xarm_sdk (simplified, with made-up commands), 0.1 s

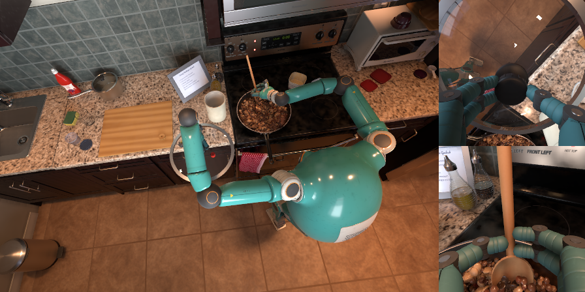R 675 54 101, 87 18 -46, 21 -98 1, 4, tips 0 -13 130, 12 9 131, -12 9 131. L 378 499 243, -1 -1 -100, 93 37 -1, 33, tips 0 26 145, 12 -24 146, -12 -24 146. Base. Camera -85 507 1124, 43 -9 -90, -37 -93 -8
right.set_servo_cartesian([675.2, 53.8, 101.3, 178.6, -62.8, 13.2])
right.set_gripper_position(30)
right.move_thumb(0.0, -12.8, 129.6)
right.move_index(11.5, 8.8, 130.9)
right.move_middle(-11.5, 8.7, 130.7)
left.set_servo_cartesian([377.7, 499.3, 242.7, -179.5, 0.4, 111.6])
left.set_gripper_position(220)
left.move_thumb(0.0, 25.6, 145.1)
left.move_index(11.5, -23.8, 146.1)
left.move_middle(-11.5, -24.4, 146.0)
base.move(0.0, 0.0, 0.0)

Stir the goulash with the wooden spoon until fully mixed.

right.set_servo_cartesian([614.2, 52.2, 101.4, 179.1, -63.2, 10.7])
right.set_gripper_position(0)
right.move_thumb(0.0, 4.2, 116.7)
right.move_index(11.5, -5.7, 121.5)
right.move_middle(-11.5, -6.2, 120.8)
left.set_servo_cartesian([376.8, 499.0, 245.7, -179.5, 0.4, 111.6])
left.set_gripper_position(120)
left.move_thumb(0.0, -3.9, 132.8)
left.move_index(11.5, 0.0, 136.3)
left.move_middle(-11.5, -0.5, 137.0)
base.move(-0.1, 0.1, 0.0)
